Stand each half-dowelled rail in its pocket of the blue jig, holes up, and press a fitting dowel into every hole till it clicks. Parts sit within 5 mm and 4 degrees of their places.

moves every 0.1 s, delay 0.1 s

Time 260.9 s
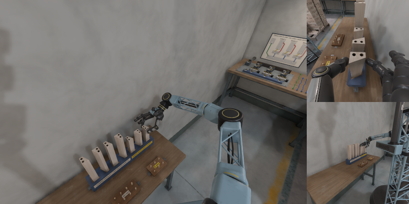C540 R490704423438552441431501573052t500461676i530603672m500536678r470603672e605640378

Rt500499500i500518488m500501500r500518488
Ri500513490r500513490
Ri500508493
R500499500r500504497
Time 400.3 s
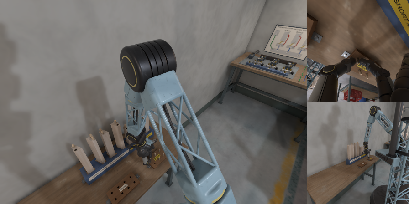C540 R497717371523597503516493599006t500483676i530625657m500513678r470624657e500541336

Rt500501499m500498499
Rt500503498i500498502m500495497r500496503
Ri500495504r500494505
Rt500504499i500494505m500494498r500493506
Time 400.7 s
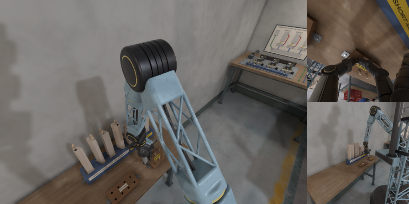C540 R497717371523597503516493599004t500484676i530625657m500511678r470624658e500541336

Ri500495504r500493506
R500501500i500494505r500493505
Ri500494505r500496503
hold
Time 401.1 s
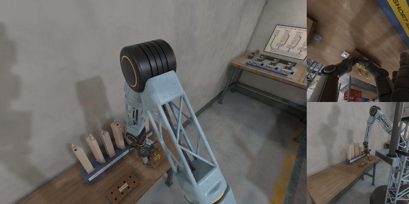C540 R497717371524597503516493599003t500484676i530617663m500510678r470614666e500541336

Ri500498501r500497502
Ri500501499r500497502
hold
Rt500502500i500501500m500497499r500501500
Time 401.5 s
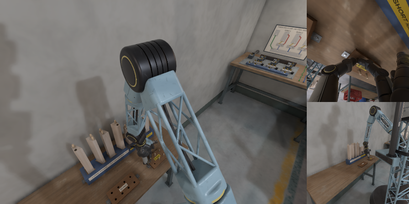C540 R497717371524597503515493599003t500484676i530615665m500510678r470611667e500541336

R500500500t500499500i500499501m500499500r500502499
Rm500501500
Rt500499500r500501499
Rt500498500m500501500r500504497
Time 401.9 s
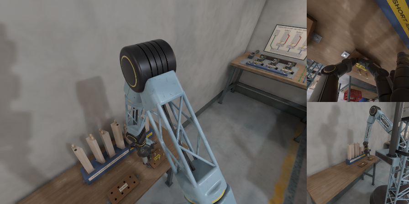C540 R497717371524597503516493599004t500484676i530614666m500511679r470611668e500541336

Rm500501500r500504497
Rt500494500m500505499r500505497
Rt500493500i500505496m500506499r500505496
Rt500493500i500508494r500508493
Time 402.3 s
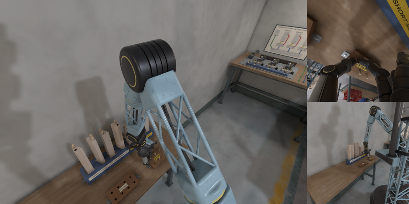C540 R497717371524597504516493599011t500480675i530614666m500515678r470615665e500541336

Rt500494500i500509493r500508493
Rt500494500i500506494m500502500r500507494
R500499500i500504497
Rt500500501
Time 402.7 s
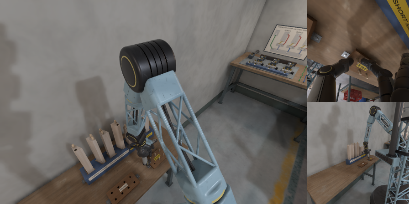C540 R497717371524597504516493599021t500474675i530622659m500518678r470624658e500541336

R502499500501500504500t500503500m500501500r500501499
R504500499502500510500t500505500i500501499
R506500498502500514500t500504500
R505500499502501515500
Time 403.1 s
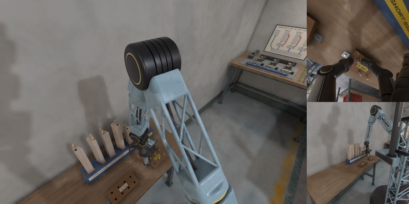C540 R498717371513599506516492598019t500477676i530624657m500519678r470624657e506538337

R504501499502501512500
R503501499501500507500
R501500499500500504500
hold
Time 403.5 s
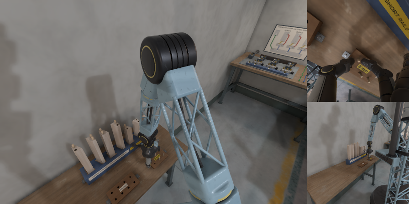C540 R499717370502600507517493598017t500479676i530624657m500519678r470625657e514537339

R500500501
hold
hold
hold
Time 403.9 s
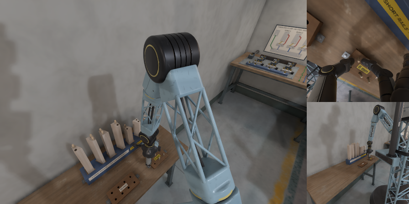C540 R499717370501600507518493598017t500479676i530625657m500519678r470625657e514537340

R499500501
R498500503t500503499i500497503m500496499r500497503
Ri500494505r500493506
Ri500493506m500496499
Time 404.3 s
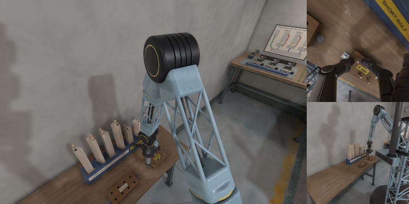C540 R498717371501600507518493598015t500479676i530624658m500518678r470624658e514537340

Rt500500501i500502498m500500501r500502498
Rt500503501m500498501
R500500500t500503501m500497501
Rt500505500m500495500
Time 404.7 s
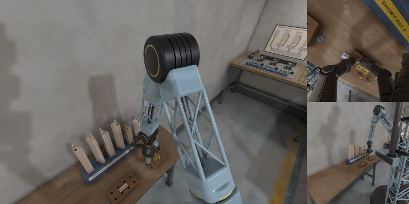C540 R498717371501600507518493598010t500482676i530623658m500515678r470624658e515537340

Rt500505500m500495500
Rt500505500m500495500
Rt500502499i500500501m500497498
Rt500502498i500495504m500495497r500495504
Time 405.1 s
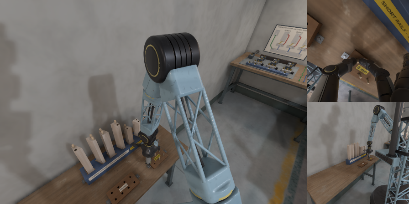C540 R498717371501600507518493598004t500485677i530625657m500513679r470624657e515537340

Ri500493506r500493506
Ri500494505r500493506
Ri500499500m500496499r500492506
hold
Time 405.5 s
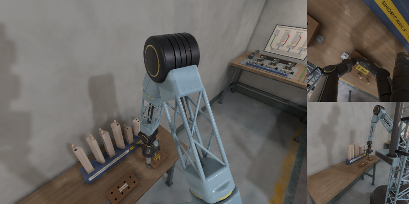C540 R498717371501600507518493598004t500484675i530615665m500512678r470618663e514537340

hold
R501500500t500501500i500503498m500498499r500501500
Rt500499500i500502498m500500499r500503498
R501500500m500501500
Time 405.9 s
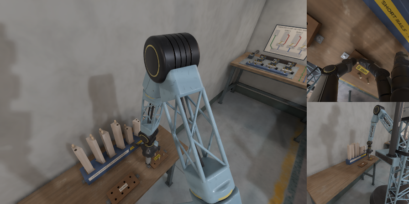C540 R498717371501600507518493598005t500484676i530613666m500513678r470616664e515537340

R501501499t500499500i500501499r500501499
R501502499t500499500i500498502m500501500r500505496
R500502500t500498500m500502500r500505497
R500503500t500495500i500497502m500504499r500505496
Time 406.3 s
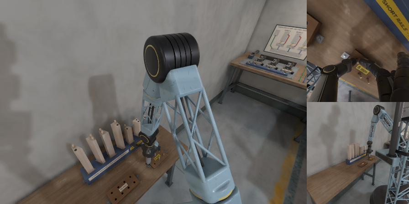C540 R498717371501600507518493598006t500484675i530614666m500514678r470614666e514537340

R500504500t500494501i500501499m500503500
Rt500493501i500503498r500500499
Rt500492502i500501500
Rt500492502
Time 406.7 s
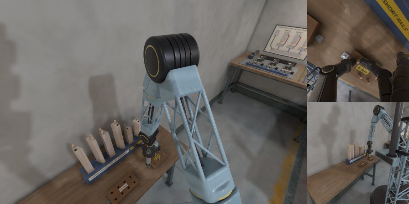C540 R498717371501600507518493598011t500483674i530614666m500517678r470617664e514537341

Rt500492503i500501500
Rt500491503i500501499
R500501499
R501499499t500490503i500503498r500506496
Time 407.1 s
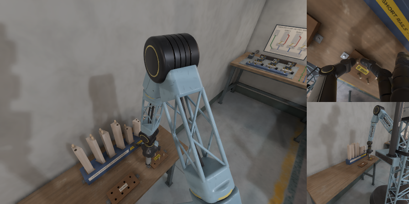C540 R498717371501600507518493598012t500482674i530613667m500517678r470616663e514537341

R501499500t500498502i500513489m500497500r500509494
R501499500t500502501m500496500
R500500500m500495500
Rt500505500m500495500
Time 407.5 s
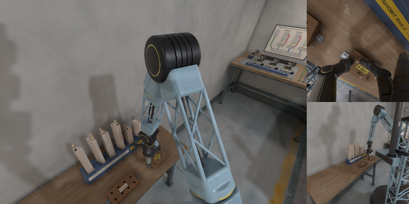C540 R499717371501600507518493598011t500479676i530620661m500514678r470624658e515537340

Rt500505500m500495500
Rt500505500m500495500
Rt500502500m500499500
Rt500502499i500503498m500496498r500499500
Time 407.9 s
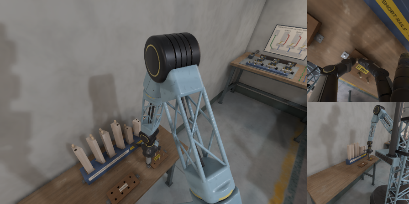C540 R499717371501600507518493598005t500483676i530621660m500511679r470624658e515537340

Ri500499500r500497503
Rt500503499i500498502m500493498r500496504
Ri500494504m500494498r500497502
Rt500504499i500492506r500497502
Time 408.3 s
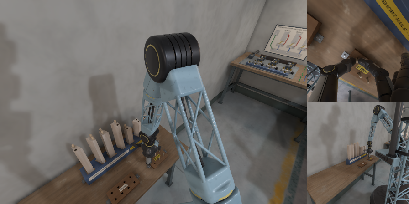C540 R499717371501600507518493598004t500482676i530620661m500510678r470618663e515537340

Ri500494504m500495498
Ri500495504
hold
hold
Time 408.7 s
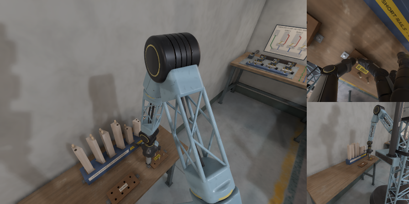C540 R499717371501600507518493598004t500483676i530612667m500510678r470612667e515537340

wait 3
R500501500
hold
hold
R500499500
R500497500
R500493500
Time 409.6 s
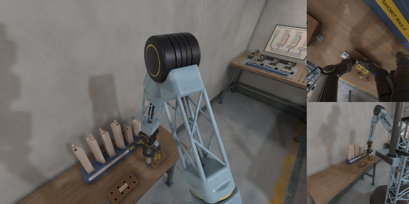C540 R499717371501600507518493598004t500483676i530611668m500510678r470612667e515537340

R500487500
R499478500
R496469500
R488457500
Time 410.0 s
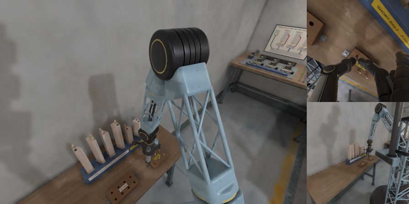C540 R498708371501600507518493598004t500483676i530611668m500510678r470612667e521531335

R479447499
R472440499
R469438500
R467439504
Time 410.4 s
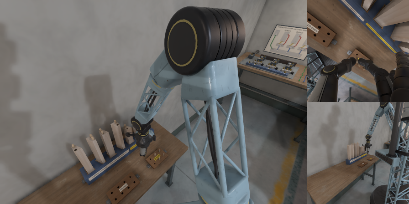C540 R488685371501600508518492598004t500483676i530611668m500510678r470612667e529520319

R467442508
R466449517
R466458528
R464468539e494508517
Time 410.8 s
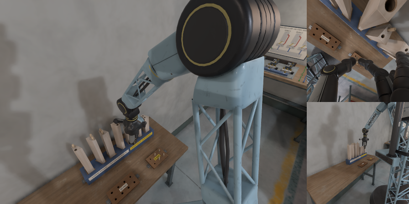C540 R475664377501600508518492598004t500483676i530611668m500510678r470612667e531516311

R464477543500500500500e490513526
R470488537
R479497526
R490501514
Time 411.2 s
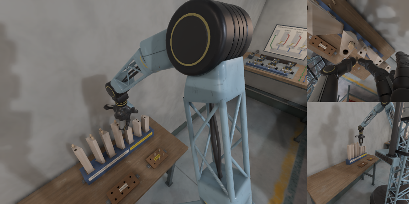C540 R463657391501600507518493598004t500483676i530611668m500510678r470612667e527521320

R497502505
R500502500
hold
R501501500
